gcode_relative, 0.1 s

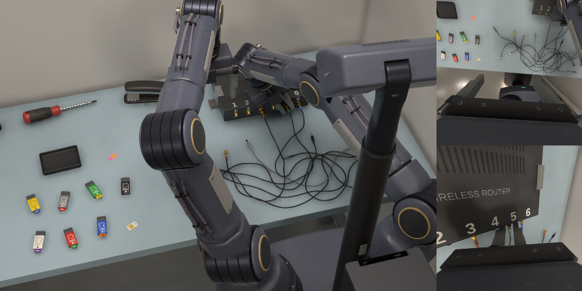R 604 -84 34, 1 -50 -87, 1 -87 50, 16. L 392 183 347, 0 0 -100, 0 -100 0, 110. Camera -687 410 1446, 64 -15 -75, -24 -97 -1

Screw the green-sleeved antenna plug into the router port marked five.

T1 G91 G1 X0.0 Y0.0 Z0.0 A0.0 B0.0 C0.0 S2.9
